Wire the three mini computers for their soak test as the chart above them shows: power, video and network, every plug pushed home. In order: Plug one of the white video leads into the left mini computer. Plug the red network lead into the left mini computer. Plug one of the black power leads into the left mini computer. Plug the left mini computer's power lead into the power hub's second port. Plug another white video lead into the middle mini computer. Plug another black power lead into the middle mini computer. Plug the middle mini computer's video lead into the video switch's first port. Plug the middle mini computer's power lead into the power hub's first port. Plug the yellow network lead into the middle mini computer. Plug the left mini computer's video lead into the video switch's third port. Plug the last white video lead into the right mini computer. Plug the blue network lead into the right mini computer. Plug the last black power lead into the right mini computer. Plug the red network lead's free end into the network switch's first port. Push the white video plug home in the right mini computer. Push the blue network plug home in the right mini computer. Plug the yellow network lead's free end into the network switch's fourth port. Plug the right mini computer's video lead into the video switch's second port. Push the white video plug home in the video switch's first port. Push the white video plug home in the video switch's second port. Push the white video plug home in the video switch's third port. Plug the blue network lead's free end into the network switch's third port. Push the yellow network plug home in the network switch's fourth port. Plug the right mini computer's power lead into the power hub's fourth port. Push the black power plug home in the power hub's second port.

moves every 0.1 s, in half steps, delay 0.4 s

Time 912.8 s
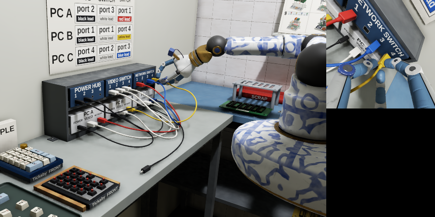C516 R498561557425559529520479596013t500486647i513508647m487507647e624520519

Rt500507496i491495496m507495495
hold
R496502502i491495496m508495496
R494504501t500507497i490495496m508495496
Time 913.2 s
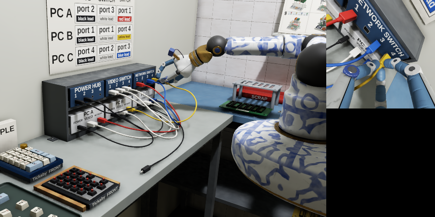C516 R498561557425559529520479596008t500489648i513507647m491506648e624520519

R493504502
R492504504
R492504504
hold
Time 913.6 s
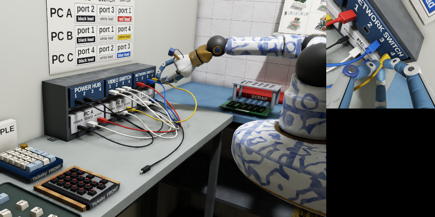C516 R498561557424559529520478596007t500490647i512507647m491505647e624520519

hold
R490506503
R489508502
R489508502
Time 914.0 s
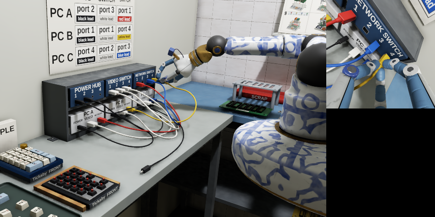C516 R498561557424559529520478596006t500489647i511506647m491505647e624520519

R488506503
R486504505
hold
hold
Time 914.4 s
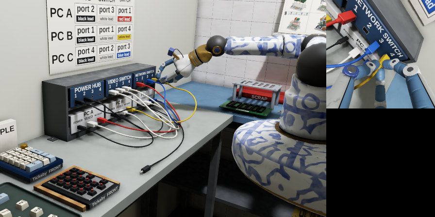C516 R498561557424558529520478595006t500489647i510506646m491505647e624520520

hold
hold
R488508506
hold
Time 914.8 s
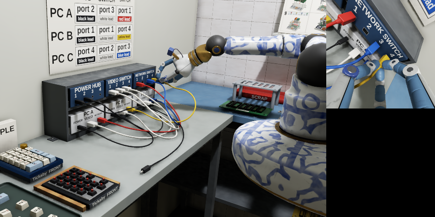C516 R498561557425559529520478596006t500489647i510506646m490504647e623519520

R490506507
R488506509
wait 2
R495506504t500507497i494496497m508498496
R500504500t500501498i499499499m503501498
R500504500t500495499i504502500m497504499
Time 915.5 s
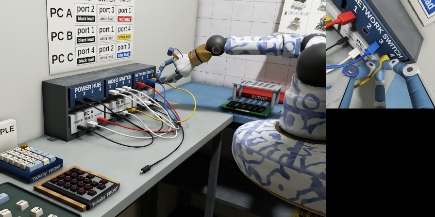C516 R498561557424559529520478596006t500489647i509506646m490504647e623519520

Rt500493499i505502500m494504499
R500498500t500493500i506503501m494504500
R501490498t500496500
R504484498t500499500i502501500
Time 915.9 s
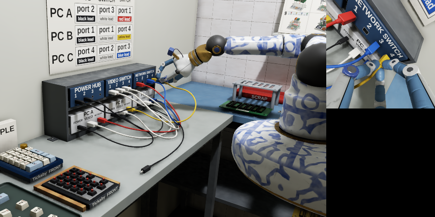C516 R498561557424559529520478596007t500489647i510507646m490505647e624519519

R504480498
R504476498
R504474498
R508478496
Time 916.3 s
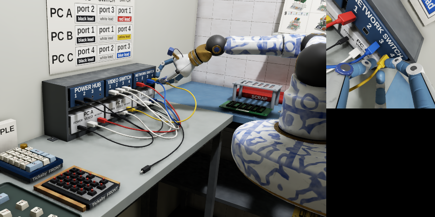C516 R498560557425559529520479596020t500482647i516509647m485509646e624518519

R510482493
R509490494
hold
R500500500
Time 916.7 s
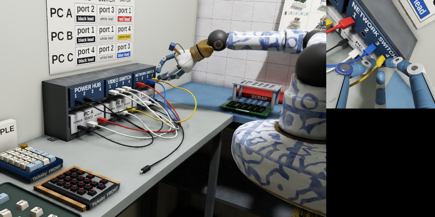C516 R499555557425559529520479596021t500482646i516509646m484509647e625515518

hold
R501498496t500497500i503501500m497501500
R514492475499492494500t500496500i503502500m497502500e513496492
R526486449498480489500
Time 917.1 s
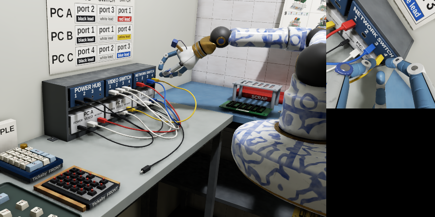C516 R500553556425559529520479596021t500482646i516509646m484509647e627514518

R525482421497466480500
R514486398496456475500e501474496
R502490384498454473500e485478504
R496494379499456474500e474476508
